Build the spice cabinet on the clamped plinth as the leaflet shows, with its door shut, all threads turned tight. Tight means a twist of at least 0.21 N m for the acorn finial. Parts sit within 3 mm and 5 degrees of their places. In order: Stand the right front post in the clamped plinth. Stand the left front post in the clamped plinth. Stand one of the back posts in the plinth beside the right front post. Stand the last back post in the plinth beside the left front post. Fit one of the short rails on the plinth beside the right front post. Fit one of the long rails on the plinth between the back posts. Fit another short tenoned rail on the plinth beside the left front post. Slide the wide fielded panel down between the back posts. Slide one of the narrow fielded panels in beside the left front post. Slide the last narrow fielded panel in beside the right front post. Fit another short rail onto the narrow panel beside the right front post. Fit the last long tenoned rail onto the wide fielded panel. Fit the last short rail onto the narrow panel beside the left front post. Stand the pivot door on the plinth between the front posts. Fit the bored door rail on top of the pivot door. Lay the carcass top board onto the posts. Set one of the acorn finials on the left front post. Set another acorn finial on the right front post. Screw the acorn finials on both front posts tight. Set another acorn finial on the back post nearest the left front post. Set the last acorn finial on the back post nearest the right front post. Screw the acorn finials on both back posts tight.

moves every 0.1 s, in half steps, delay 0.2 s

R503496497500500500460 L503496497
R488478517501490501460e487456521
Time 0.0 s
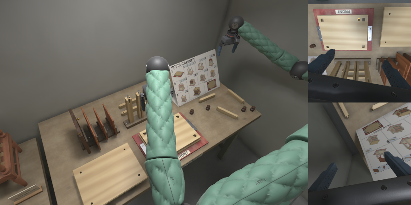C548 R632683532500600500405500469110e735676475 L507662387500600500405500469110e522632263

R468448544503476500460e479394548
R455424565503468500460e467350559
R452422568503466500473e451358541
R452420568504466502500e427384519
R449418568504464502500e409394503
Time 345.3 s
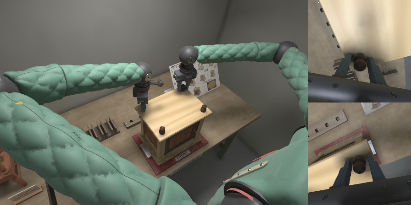C548 R544678433500600499590500543038e669628447 L491678400500600500506500400038e419571309

R499496497500408500500 L500498496500472500500
R499496497500448500500 L499498497500484500500e506500513
hold
hold
R499498497500500500462 L499498497500500500462
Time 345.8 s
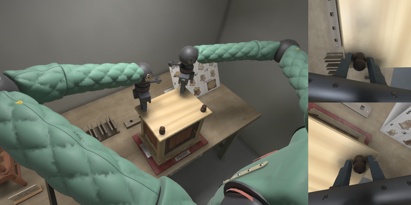C548 R544678433500600500528500596038e669625447 L491678400500600500531500405038e420569309

L499496497
hold
hold
hold
hold
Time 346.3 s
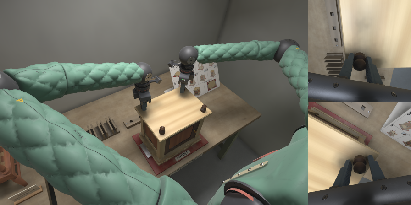C548 R544678433500600500528500596038e669625447 L491678400500600500531500405027e420569309

hold
hold
R499496497500518500500 L499498497500518500500
R499496497500560500500 L499498497500560500500
R499496497500594500500 L499498497500594500500e494526506
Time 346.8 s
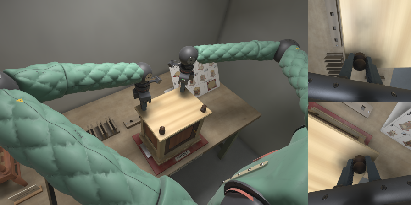C548 R544678433500600500529500596027e669626447 L491678400500600500530500404026e420569309

R499496497500608500500 L500498496500608500500
R500496496501610498500 L502498497500610500500e496524507
R500496496501612498500 L499498497500612500500
R500496496500610500500e490510501 L499498497500610500500e496524507
R499496497500612500500 L500498496500612500500
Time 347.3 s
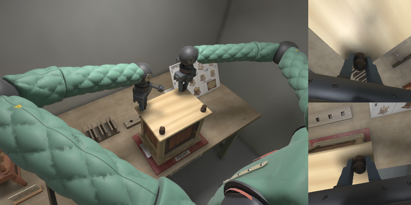C548 R544678433500600500588500547027e669628447 L491678400500600500453500412026e418573308

R499496497500612500500 L500498496500612500500e498522508
R499496497500612500500 L499498497500612500500
R500498496500612500500 L499498497500612500500e498522508
R500498496500610500500 L499498497500610500500
R499498497498612499500e490510501 L501498498500612500500e498518508
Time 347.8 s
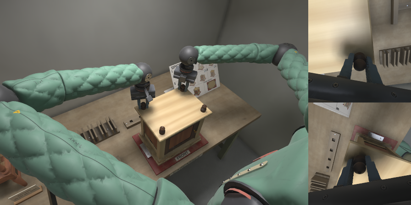C548 R544678433500600500586500449027e669631446 L491678400500600500400500495026e416577307

R499498497498610499500 L501498498500610500500
R499496497500610500500 L499498497500610500500e501516510
R499496497500610500500 L500498496500612500500
R499498497500612500500 L500498496500612500500e497520505
R499498497500612500500 L499498497500612500500
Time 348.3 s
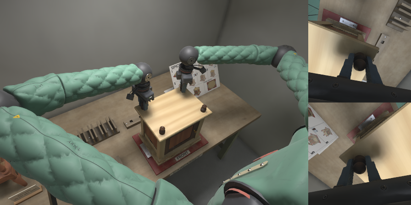C548 R544678433500600500501500400027e669633446 L491678400500600500443500582026e415580307

R500498496500612500500e491514499 L499498497500612500500e500518507
R500498496500612500500 L499498497500612500500
R499498497500612500500 L499498497500612500500e499516506
R499498497499612502500 L499498497500610500500
R499498497499612502500e492516498 L499498497500612500500e500514507
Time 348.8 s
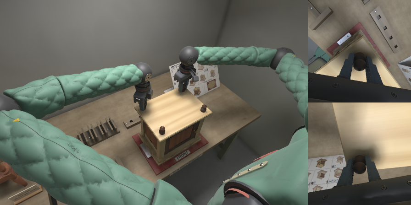C548 R544678433500600501410500456027e669637445 L491678400500600500550500586026e414584306

R499498497500610500500 L500498496500610500500
R499498497500612500500 L500498496500610500500e500514507
R499498497500610500500 L499498497500610500500
R499498497500592500500 L499498497500594500500e502512508
R500498496500550500500 L499498497500550500500
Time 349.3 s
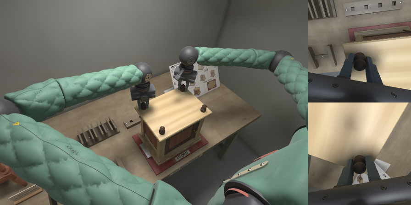C548 R544679433500600500417500555027e668641444 L491678400500600500600500501026e414586306

L499498497500514500500
R499496497500502500500 L499498497500502500500
hold
R499496497500500500511 L499498497500500500511
hold
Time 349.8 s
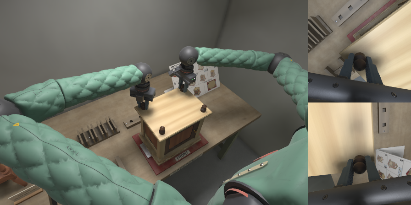C548 R544679433500600500439500579027e668642444 L491678400500600500595500469026e414586306

hold
hold
hold
hold
hold
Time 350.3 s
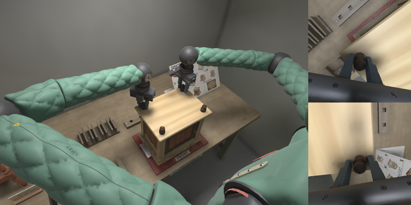C548 R544678433500600500439500579038e668642444 L491678400500600500595500469037e414587306

L502496497
R502498497500482500500e494498501 L502496497500484500500
R502498497500440500500 L501496498500442500500
R499496497500406500500 L499498497500404500500e504502509
R499496497500392500500 L499498497500390500500
R499498497500390500500e495486504 L501496498500390500500e505498510
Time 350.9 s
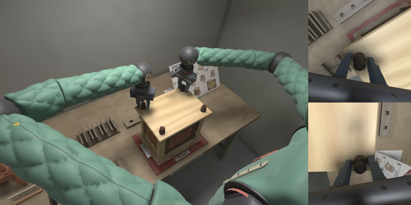C548 R544679433500600500419500558038e668641444 L491678400500600500600500496037e414586306

R499498497500388500500 L501498498500390500500
R501496498500388500500 L499498497500388500500e507496511
R501498498500390500500 L500498496500388500500
R499496497500388500500e493490503 L501496498500388500500e505496508
R499496497500390500500 L499496497500390500500
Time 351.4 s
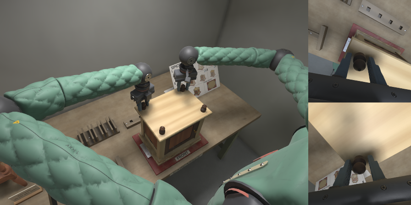C548 R544679433500600500404500471038e669637445 L491678400500600500563500577037e414584307

R499496497500388500500 L499496497499388502500e508496514
R500498496500388500500 L500498496500388500500
R501496498500390500500e493490503 L501498498500390500500e507496511
R501496498500392500500 L501498498500392500500
R499496497500388500500 L501496498500388500500e505494510
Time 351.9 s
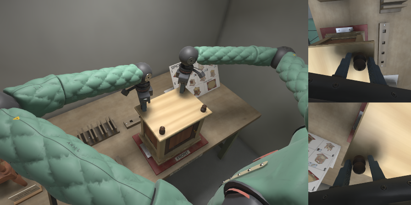C548 R544679433500600500477500403038e669634446 L491678400500600500465500594037e415582307

R499498497500390500500 L500498496500390500500
R499496497502390501500 L499496497500390500500e507494511
R499498497502388501500 L499498497500388500500
R499496497500390500500e491490504 L501498498500390500500e509492512
R499496497500390500500 L499498497500390500500
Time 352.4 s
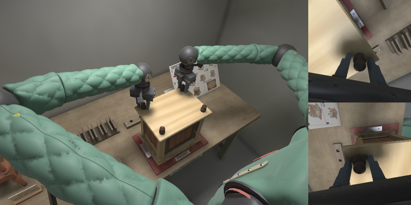C548 R544679433500600500571500429038e669631446 L491678400500600500402500519037e416578307

R501496498500390500500 L499496497500390500500e507492511
R500498496500388500500 L500498496500388500500
R499496497500390500500 L500498496500390500500e509492512
R499498497500388500500e491490504 L499498497500388500500
R499496497502390501500 L501496498500390500500
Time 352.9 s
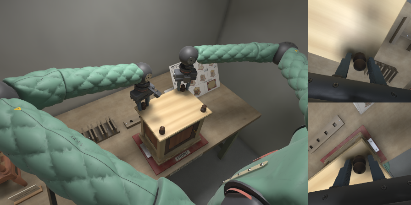C548 R544679433500600500594500533038e669628446 L491678399500600500440500420037e418574308

R499496497502390501500 L501496498500390500500e507492511
R500498496500404500500 L499498497502406501500
R499496497500450500500 L499496497502450501500
R499496497500486500500 L499498497500484500500
hold
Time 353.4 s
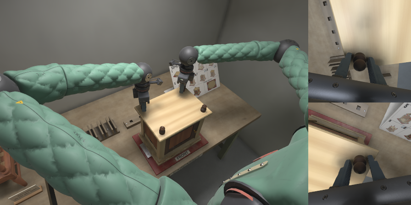C548 R544679433500600500534500594038e669626447 L491678400500600500524500403037e420570309

R499498497500500500462 L499498497500500500462
hold
hold
hold
R499496497500518500500 L500496496500518500500
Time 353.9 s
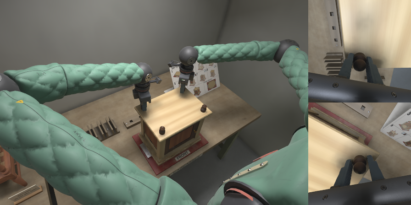C548 R544679433500600500528500596027e669626447 L491678400500600500531500405027e420570309

R499496497500560500500 L500496496500560500500e495518504
R499496497500594500500 L499496497500596500500e496524507
R500496496500606500500 L501496498500608500500e494524506
R500496496500610500500 L501496498500610500500
R499496497500610500500 L500496496500610500500e496526507
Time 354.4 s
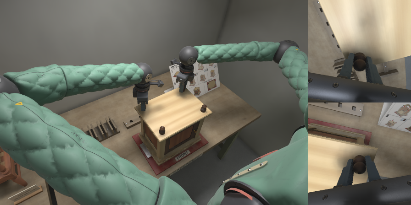C548 R544679433500600500562500578027e669627447 L491678400500600500492500400026e419572309

R499496497500610500500 L500496496500610500500e495522504
R499496497500612500500 L499496497500610500500e498524508
R500496496500610500500 L499496497500610500500e498524508
R500496496500612500500 L499496497500612500500
R499496497500610500500e490510501 L500496496500610500500e499520509
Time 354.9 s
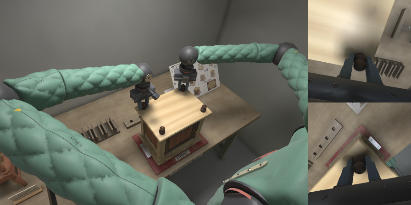C548 R544679433500600500597500477027e669630446 L491678400500600500406500465026e417577308

R499496497500610500500 L500496496500610500500
R499496497500610500500 L500496496500610500500e501518510
R499496497500610500500 L499496497500610500500
R499496497500612500500e490514501 L501496498500612500500e502520513
R499496497500610500500 L501496498500610500500
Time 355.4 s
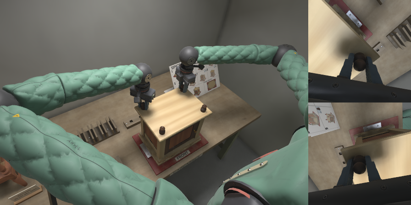C548 R544679433500600500531500405027e669633446 L491679400500600500421500562026e415580307

R499496497500610500500 L499496497500610500500e501520510
R500496496500610500500 L499496497500610500500
R500496496500610500500e491514499 L500496496500610500500e500514507
R500496496500610500500 L500496496500610500500
R499496497500612500500 L499496497500612500500e503514511
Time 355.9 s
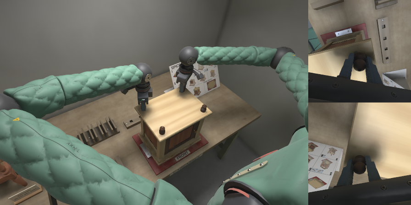C548 R544679433500600500435500424027e669636445 L491679400500600500512500599026e414583307

R499496497500610500500 L499498497500610500500
R499496497500612500500e491516499 L499498497500612500500e500514507
R499496497500612500500 L499496497500612500500
R499496497500612500500 L499498497500612500500e500512507
R499496497500612500500 L499498497500612500500
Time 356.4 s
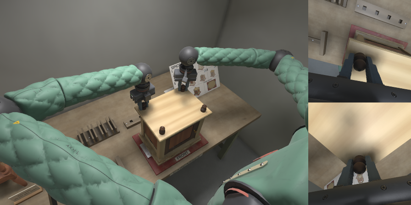C548 R544679433500600500400500506027e668639445 L491679400500600500586500551026e414585306

R499496497500596500500e491514499 L499496497500596500500
R499496497500554500500 L499496497500554500500
hold
hold
R499496497500500500511 L499496497500500500511
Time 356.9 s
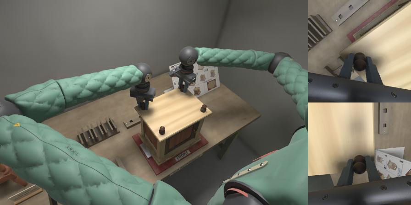C548 R544679433500600500439500579027e668642444 L491679400500600500595500468026e414587306

hold
hold
hold
R499498497500496500500 L502498497500496500500
R501498498500462500500 L502498497500462500500e504502509
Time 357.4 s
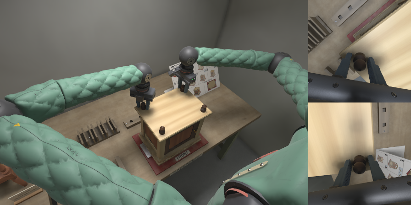C548 R544679433500600500439500579038e668642444 L491679400500600500595500468037e414587306

R502498497500420500500 L501498498500420500500
R500496496500396500500 L499496497502396501500e505500510
R499496497500390500500 L500498496500390500500e505498510
R499496497500392500500 L499498497500390500500
R501496498500388500500e495488504 L499498497500388500500e505500510
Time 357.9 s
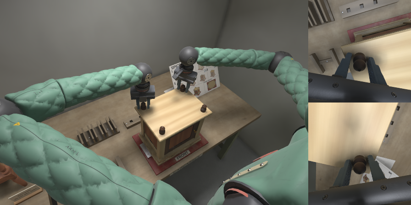C548 R544679433500600500405500532038e668639445 L491679400500600500596500526037e414585306

R501498498500390500500 L501496498500390500500
R501498498500388500500 L501496498500388500500e505496510
R499496497500390500500 L499498497500392500500
R499494497500390500500e492488505 L499496497500390500500e505496510
R500498496500390500500 L500498496500390500500
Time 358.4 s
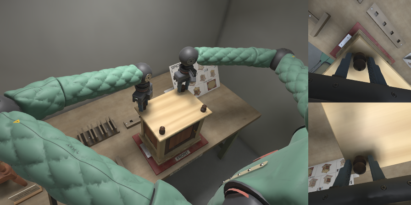C548 R544679433500600500424500435038e669636445 L491679400500600500527500596037e415583307

R501498498500390500500 L501496498500390500500e505496510
R499496497500388500500 L501498498500388500500
R499496497500390500500 L501496498500390500500e507494511
R499498497500390500500e495490504 L500498496500390500500
R501496498500390500500 L499496497500390500500
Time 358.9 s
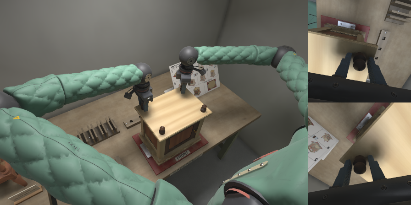C548 R544679433500600500517500401038e669633446 L491679400500600500431500573037e415580307

R501496498502388501500 L499498497500386500500e505496510
R499498497502390501500 L500498496500390500500
R499496497500388500500 L502498497500390500500e509494515
R499496497500390500500 L501498498500390500500
R499496497500390500500e491490504 L498496499500390500500e507494511
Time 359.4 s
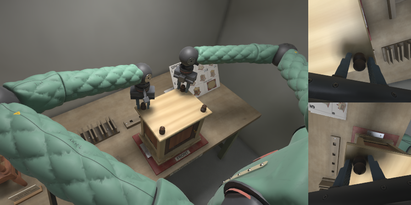C548 R544679433500600500589500454038e669630446 L491679400500600500401500489037e416578308

R500498496500390500500 L499496497500390500500
R500496496500392500500 L500496496500390500500e507492511
R499496497500388500500 L500498496501388498500
R499496497502388501500 L499496497501388498500e510488511
R499498497500392500500 L499498497500392500500
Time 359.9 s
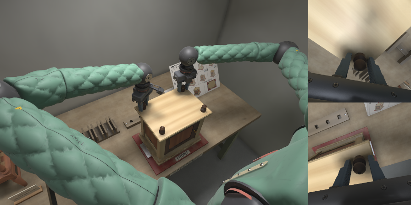C548 R544679433500600500586500551038e669628447 L491679400500600500457500410037e418574309

R499498497500424500500 L501496498500424500500
R499498497500470500500 L501498498500470500500
hold
R499496497500500500462 L499498497500500500462
hold
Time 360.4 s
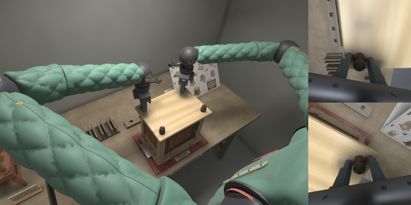C548 R544679433500600500528500596038e669627447 L491679400500600500531500405037e419571309

hold
hold
hold
hold
R499496497500504500500 L499498497502504501500
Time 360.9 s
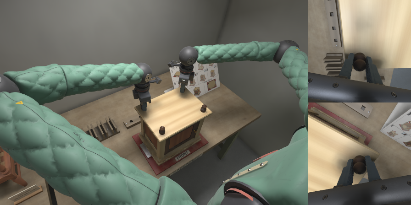C548 R544679433500600500528500596027e669627447 L491679400500600500531500405027e419571309

R499496497500538500500e492500502 L499498497502538501500
R499496497500580500500 L499498497500580500500
R499496497500602500500 L499498497500602500500e496524507
R500496496500610500500 L500498496500610500500
R500496496500612500500e490512501 L499498497500612500500e496524507
R499496497500612500500 L499498497500612500500
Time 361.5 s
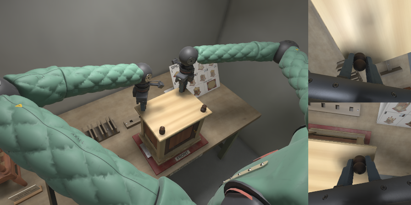C548 R544679433500600500569500572027e669627447 L491679400500600500483500401027e418573309

R499496497500612500500 L499498497500612500500e496522507
R499496497500612500500 L499498497500612500500
R499496497500610500500 L499498497500610500500e499520509
R499496497500612500500 L499498497500612500500
R499496497500610500500e490510501 L501498498500610500500e499520509
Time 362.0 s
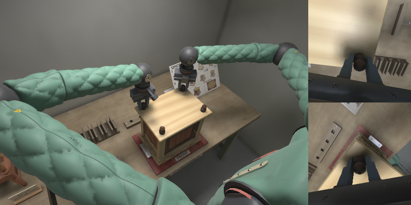C548 R544679433500600500598500478027e669630446 L491679400500600500407500464027e417577308

R499496497500612500500 L500498496500612500500
R499496497500612500500 L500498496500612500500e497520505
R499496497498612499500 L501498498500612500500
R499496497500612500500 L501498498500612500500e501516510
R499496497500612500500 L501498498500612500500
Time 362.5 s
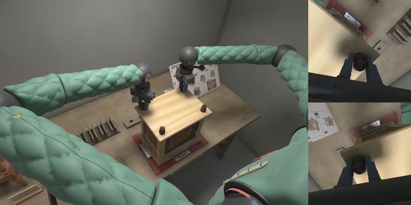C548 R544679433500600500531500405027e669633446 L491679400500600500421500561027e415580307

R499496497500608500500e490510501 L500498496500608500500e501518510
R499496497500610500500 L500498496500610500500
R499496497500612500500 L500498496500612500500e500516507
R499496497500612500500 L499498497500612500500
R499496497500610500500e491514499 L499498497500610500500e499516506
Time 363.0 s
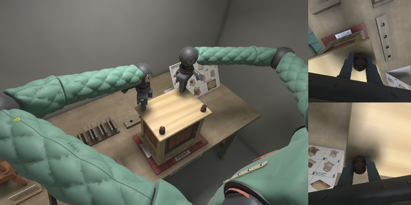C548 R544679433500600500427500432027e669636445 L491679400500600500522500597027e415584307

R499496497500612500500 L499498497500612500500
R499496497500610500500 L500498496500610500500e500514507
R499496497500610500500 L500498496500608500500
R500498496500610500500e492516498 L499498497500610500500e502514508
R500498496500606500500 L499498497500608500500
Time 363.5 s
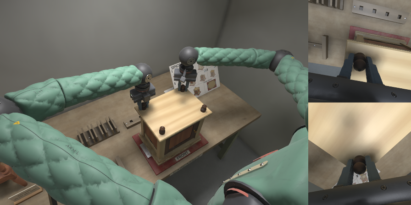C548 R544679433500600500404500527027e668640445 L491679400500600500595500532027e414586306

R500496496500572500500 L499498497500572500500
R499496497500532500500 L499498497500532500500
hold
hold
hold
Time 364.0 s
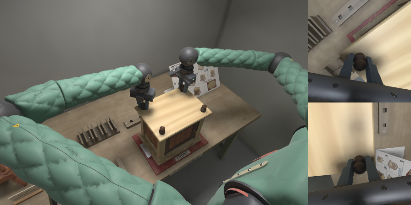C548 R544679433500600500439500579027e668642444 L491679400500600500595500469027e413588306

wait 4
R499496497500500500511 L499500497500500500511
hold
hold
hold
R500498496500484500500 L502496497500484500500e505500510
R502498497500444500500 L502496497500442500500
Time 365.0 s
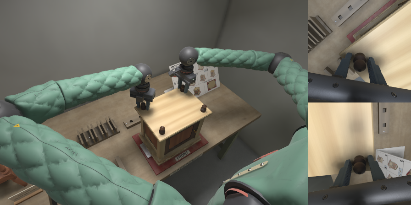C548 R544679433500600500439500579038e668642444 L491679400500600500595500469038e413588306

R501496498500408500500e495488504 L501496498500408500500e505498510
R499496497500396500500 L499496497500396500500
R499498497500392500500 L499496497500392500500e505498510
R501498498500394500500 L499498497500394500500
R501496498500394500500 L501498498500394500500e508498514
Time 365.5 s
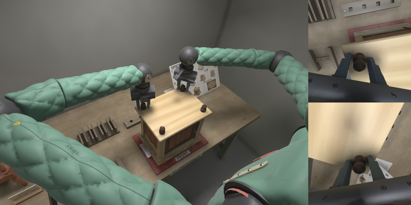C548 R544679433500600500403500523038e669639445 L491679400500600500594500535038e414586306

R499498497500390500500 L500498496500390500500
R499498497500394500500e492488505 L499496497500394500500e505498510
R499496497500394500500 L499498497500394500500
R501494498500394500500 L501498498500394500500e506498513
R502498497500392500500 L499498497500392500500
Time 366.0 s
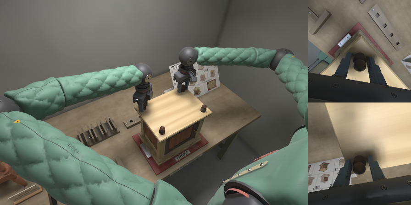C548 R544680433500600499421500439038e669637445 L491679400500600500531500595038e414584307

R501496498502394501500 L499496497500394500500e507496511
R499498497502392501500 L502498497500392500500
R499496497500390500500e491488504 L501496498500390500500e507496511
R499496497500392500500 L499498497500392500500
R499496497500394500500 L499496497500394500500e505496510
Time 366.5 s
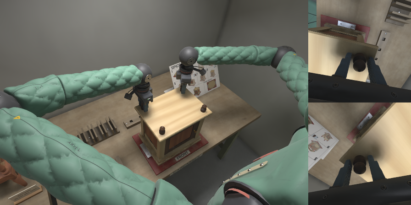C548 R544679433500600500508500400038e669634446 L491679400500600500438500578038e415581307

R500498496500394500500 L502496497500394500500
R499496497500392500500 L501496498500392500500e507494511
R501498498502392501500 L499500497500392500500
R499496497502392501500e492490502 L499498497500392500500e505494508
R499496497500394500500 L499496497501394498500
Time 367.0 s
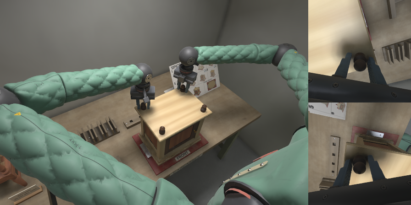C548 R544679433500600500593500462038e669630446 L491679400500600500402500480038e417578308

R499496497500392500500 L499496497500392500500e507492511
R500498496500394500500 L500498496500394500500
R499496497500394500500 L501496498502394501500e509492512
R499498497500394500500 L499498497500394500500
R499496497502412501500e492492502 L499498497500412500500e509494512
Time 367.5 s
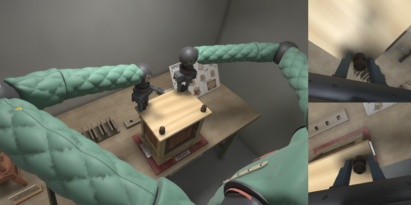C548 R544679433500600500587500549038e669628446 L491679400500600500455500411038e418575309

R500498496502450501500 L499498497500450500500
R500496496500484500500
R499496497
R498496499500500500462 L500498496500500500462
hold
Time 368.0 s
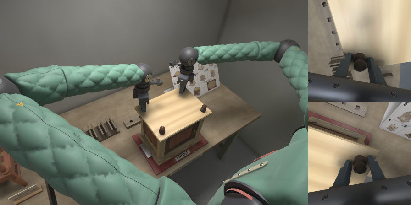C548 R544679433500600500543500590038e669626447 L491679400500600500514500401038e419572309

hold
hold
hold
hold
R499496497500516500500 L499498497500516500500
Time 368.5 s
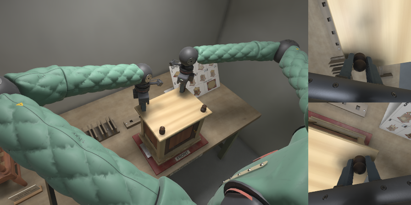C548 R544679433500600500543500590027e669626447 L491679400500600500514500401027e419572309

R499496497500554500500 L499498497500554500500
R499496497500586500500 L499498497500586500500e496522507
R499496497500598500500 L499498497500598500500
R500496496500600500500 L501498498500600500500e496520507
R500496496500604500500 L501498498501604498500
